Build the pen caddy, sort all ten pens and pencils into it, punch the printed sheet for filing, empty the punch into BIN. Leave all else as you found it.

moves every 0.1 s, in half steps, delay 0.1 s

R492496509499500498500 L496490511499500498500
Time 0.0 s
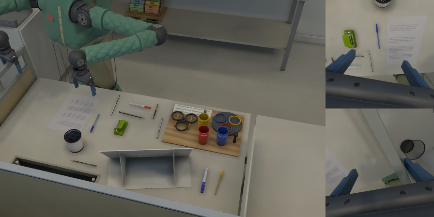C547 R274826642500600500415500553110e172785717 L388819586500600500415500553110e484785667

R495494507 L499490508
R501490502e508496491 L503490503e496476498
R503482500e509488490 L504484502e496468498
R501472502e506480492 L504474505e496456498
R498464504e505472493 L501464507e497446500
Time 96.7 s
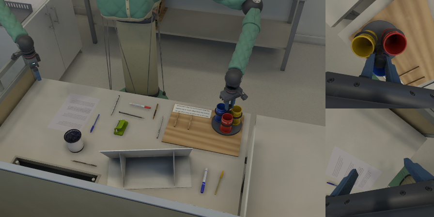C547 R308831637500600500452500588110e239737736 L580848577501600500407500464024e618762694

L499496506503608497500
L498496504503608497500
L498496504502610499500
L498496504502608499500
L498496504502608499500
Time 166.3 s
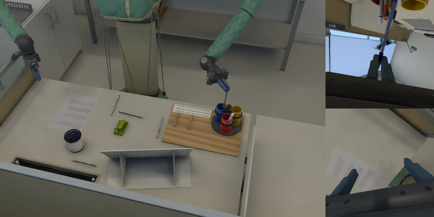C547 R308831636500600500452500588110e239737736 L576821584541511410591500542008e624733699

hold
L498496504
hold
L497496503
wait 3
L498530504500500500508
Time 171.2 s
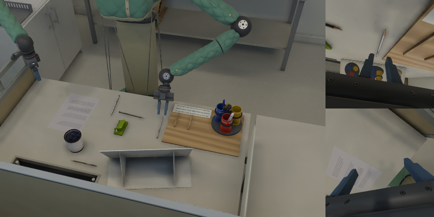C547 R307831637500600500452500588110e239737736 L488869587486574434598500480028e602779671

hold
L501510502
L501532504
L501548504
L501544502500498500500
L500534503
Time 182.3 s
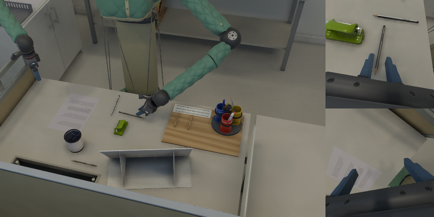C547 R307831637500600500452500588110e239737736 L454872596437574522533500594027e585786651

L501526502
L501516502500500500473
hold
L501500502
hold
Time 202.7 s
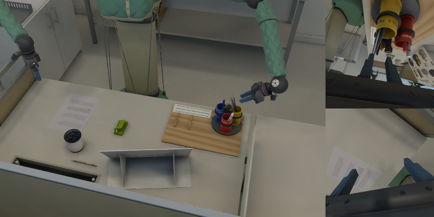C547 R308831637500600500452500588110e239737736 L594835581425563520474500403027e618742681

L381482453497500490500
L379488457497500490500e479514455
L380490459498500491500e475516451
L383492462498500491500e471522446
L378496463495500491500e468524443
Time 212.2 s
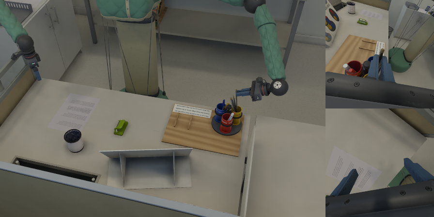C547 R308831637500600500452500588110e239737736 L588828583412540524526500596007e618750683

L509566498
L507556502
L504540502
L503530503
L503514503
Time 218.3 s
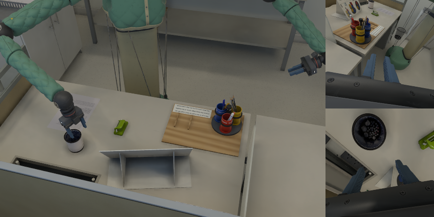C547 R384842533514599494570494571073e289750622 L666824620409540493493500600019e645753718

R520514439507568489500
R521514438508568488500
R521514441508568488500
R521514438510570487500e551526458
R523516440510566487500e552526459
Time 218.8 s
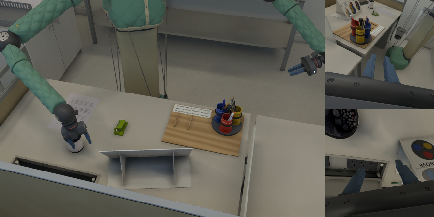C547 R391846515520598490597481513073e299757613 L666824620409540493493500600019e645752718

R524516438511568485500e555528460
R522516442513566487500
R524516441514566486500
R525516443513568484500
R527518441513568484500
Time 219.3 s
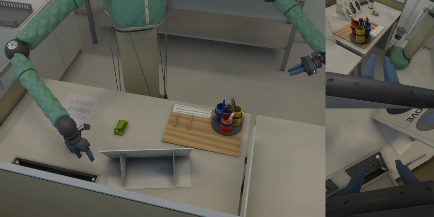C547 R398851498526596488582472451073e311763604 L666824620409540493493500600019e645752718

R525516443516566484500
R527518444516566484500
R529518445516566484500
R531522446517566483500
R532522448519566482500
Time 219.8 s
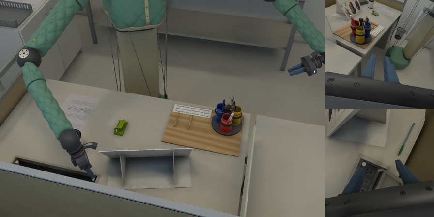C547 R406857482531594484531474409073e326770596 L666824620409540493493500600019e645752718

R533524449519564482500
R536524452519562482500
R537524457520560483500
R533524465517552486500
R533524470511534491500
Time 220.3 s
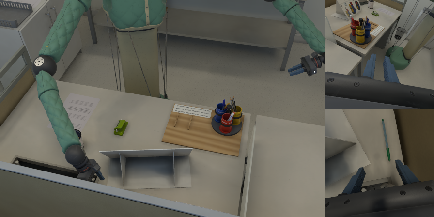C547 R416864468536591482470493405073e346777589 L666824620409540493493500600019e645752718

R531522477503516495500
R521510488500506497500
R505502496
R496496501
hold
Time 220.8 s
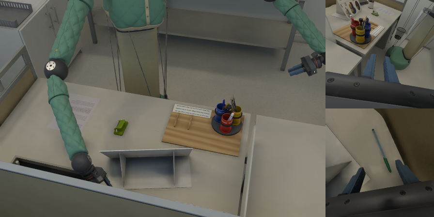C547 R422870462538591481454500411073e358780586 L666824620409540493493500600019e645752718

R498500504
R501520502500502500500
R503542500500504500500
R501546502498504501500
R498540504
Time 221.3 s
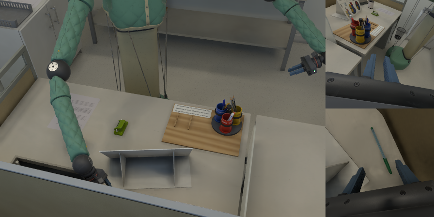C547 R423874462538590480453500412073e362782586 L666824620409540493493500600019e645752718

R498526504
R498514504500500500460
R495502504500500500460
R498498504500500500460
hold
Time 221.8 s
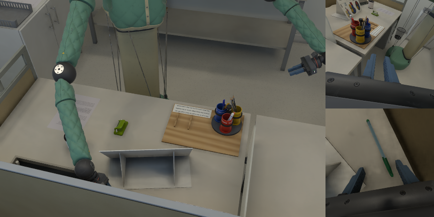C547 R423882462537591480452500412073e367785587 L666824620409540493493500600019e645752719

R500496503500500500460
R498496501500500500467
hold
R498496504
hold
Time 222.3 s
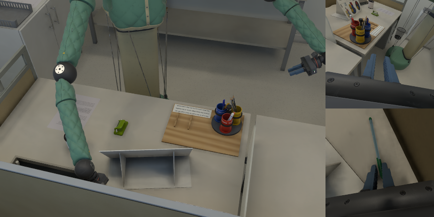C547 R423882461537591480452500412012e368785586 L666824620409540493493500600019e645752718

hold
hold
hold
R489468506
R481436508
R468404508
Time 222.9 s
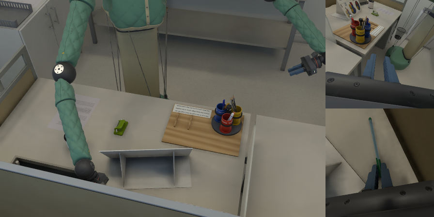C547 R422880462537591480452500412008e365784587 L666824620409540493493500600019e645752719

R466386512
R463376512
R465370511499496498500
R469380513494480499500e456448500
R473382515486464502500
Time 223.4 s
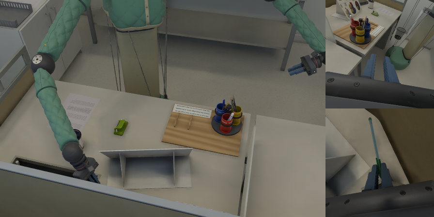C547 R414851464537591479453499412008e341771589 L665824620409540493493500600019e645752719

R481380521483456501500
R491376530482452500500
R512376542479450499500
R536394556477452501500
R565422566477452501500
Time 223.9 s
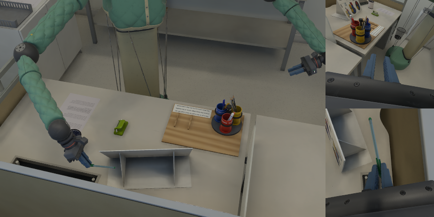C547 R411818471544588481491483402008e324758593 L666824620409540493493500600019e645752718

R587454571477452501500
R604478575476452499500
R604492572476454499500
R605498574474454500500
R607496575473454499500
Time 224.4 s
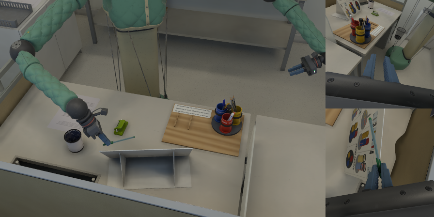C547 R435807490551584482534461414008e321758595 L666824620409540493493500600019e645752718

R605496574473456499500e537514482
R607496575473454499500
R605496574470456499500
R605498574470456499500
R604496572470458499500
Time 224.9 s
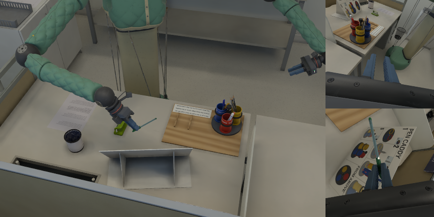C547 R465807510558580484564443449008e328761592 L666824620409540493493500600019e645752718

R607496575470458499500
R604496575467458498500e562514475
R603496573467458498500
R605494574467458498500
R604496572467460498500
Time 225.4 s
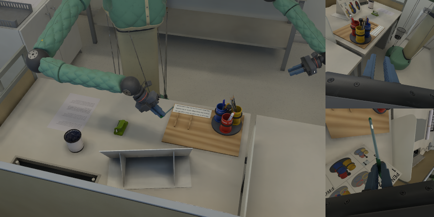C547 R495806530565575486575434497008e341765587 L666824620409540493493500600019e645752718

R603496573466462497500e579512476
R604494575465462495500e582508476
R605494574463462497500e590508477
R607496575463462497500e594508479
R607496575463462497500e598506481
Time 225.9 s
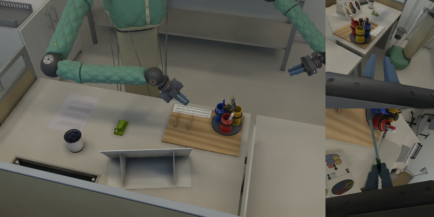C547 R524806549571569488566440545008e360768581 L666824620409540493493500600019e645752718

R604496575462464498500e598504484
R605494577461464496500e605500486
R603494573462464495500e603496490
R604498575461464496500e609496493
R600508573461466496500e610498497
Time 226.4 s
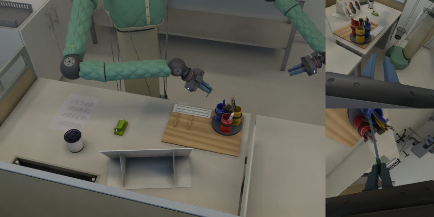C547 R554806570577563490541462583008e384768577 L666824620409540493493500600019e645751719

R593528571461468496500e603508505
R577546561462470495500e590516511
R543558542468476496500e559518511
R514558523476482496500e532520510
R498534510487490497500
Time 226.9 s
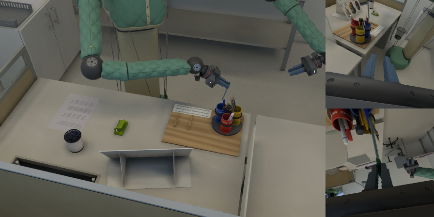C547 R577814586581558492515492598008e406770578 L666824620409540493493500600019e645751719

R495508504
hold
hold
hold
hold
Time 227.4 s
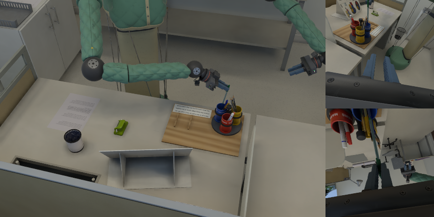C547 R577821587583556492509500600008e406773579 L666824620409540493493500600019e645751719

hold
R486510509499500493508
R482526515498498486500
R485548513500500487500
R488564507e503550526
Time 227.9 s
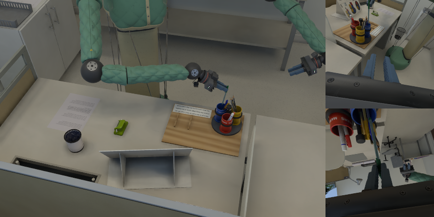C547 R576824588585552492509500600008e403779581 L666824620409540493493500600019e645751719

R493570504499500498500e511534519
R493568504e514530517
R494556502
R493544504
R494532502
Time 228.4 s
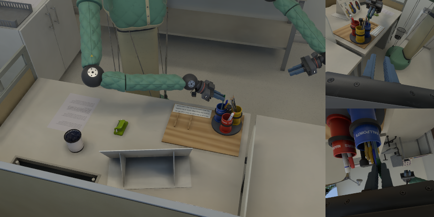C547 R574842589587549492509500600008e401792588 L666824620409540493493500600019e645751719

R495522504
R497510503
R497502503500500500513
hold
hold
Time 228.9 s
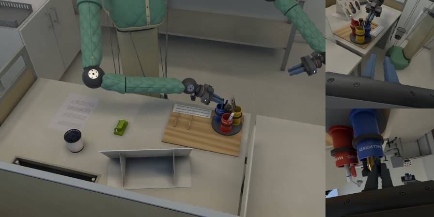C547 R573848589587549492509500600008e401796590 L666824620409540493493500600019e645751719

hold
hold
hold
hold
hold
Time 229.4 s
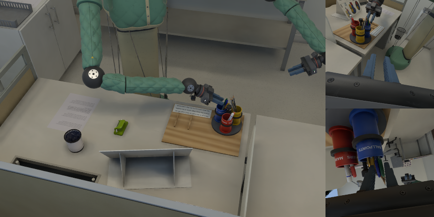C547 R573848589586550492509500600021e401796590 L666824620409540493493500600019e645751719

R497496503
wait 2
R467480507e484484490
R440458509e455474483
R445426506e458460475
R464402507e479444468
R484410506e496444470
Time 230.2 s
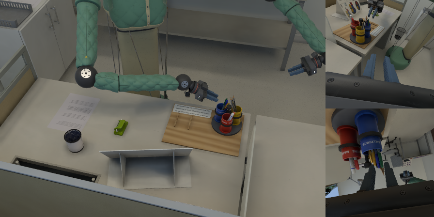C547 R564839590586550492509500600021e391792587 L665824620409540493493500600019e645751719

R491428502e505452475
R497460503
hold
hold
hold
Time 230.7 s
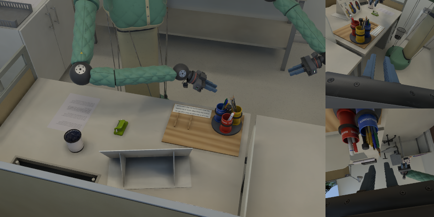C547 R562824590586550492509500600021e389783583 L666824620409540493493500600019e645752719

B499501499
B494505492
B483514479
B472523464
B463531453
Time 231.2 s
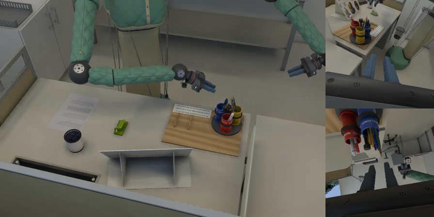C547 R559825590586550490512500599021e386783588 L664824616409540496496499600019e647751717

B459535448
B459534448
B462532451
B469525460
B480516473
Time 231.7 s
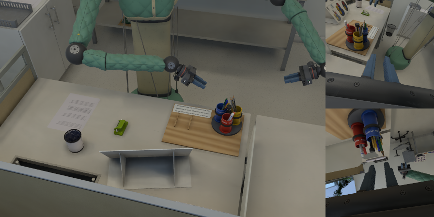C547 R547824597583550473530501595021e376783626 L654823603409540513514500599019e656752703

hold
hold
hold
hold
hold
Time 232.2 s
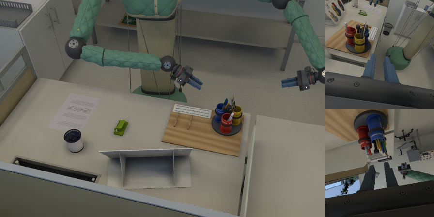C547 R542825596581550470535500594021e373783635 L650824597410540518519499598019e657752698

hold
hold
hold
hold
hold
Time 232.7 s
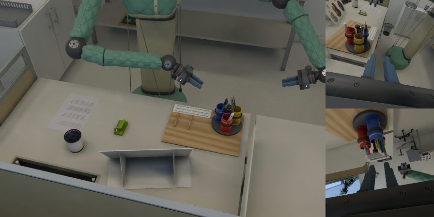C547 R543824597581550470535500594021e374783635 L651824599410540517519500598019e657752699

R463504505516508500540 L463492499499500496540
R424512509531518500540e453498516 L428488498497500490540
R394520510540526501540e431500526 L401492496496500485540
R380522511547530500531e423498533 L387500492494500484540
R374526511551532502500e421498537 L379506489496502483534
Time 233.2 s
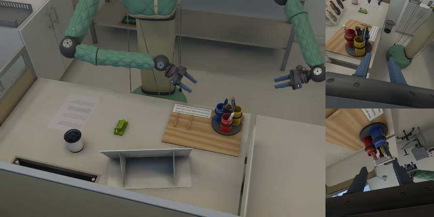C547 R529827598578556470546483587061e362784640 L638823597413546517519500598051e659747703

R374526508549534503500e423496538 L380510487496500483500
R374528508548538504500e424496543 L379512486493500482500
R376526510545540504500e426496546 L380512487493500482500
R377524511542540504500e430494547 L383510491494500484500
R374524511544540505500e432492549 L380510490496502483500
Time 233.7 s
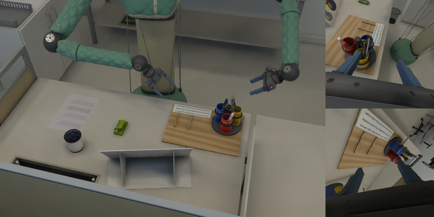C547 R495835600567570474571451551080e338784653 L605827593422561515520501598085e660746703

R371526511544542505500e436490551 L379512489496502483500
R376526510539542506500e442488549 L383514488494500484500
R376524510538544508500e444486549 L385514489494500484500
R374524511536548506500e446484550 L382514489496500483500
R374524511535548508500e448484551 L382512489496502483500
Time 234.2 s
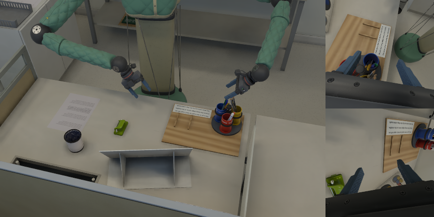C547 R460842602553582480584445497080e318780669 L573831590433573513522502598085e656752695

R376524510533548509500e453482547 L383514491496502483500
R373524509532550510500e456480547 L382514489494500484500
R373524509530550509500e459480547 L382514489494500484500
R374522511529550510500e462480545 L383514491496502483500
R372524512527552511500e466482544 L382514489496502483500
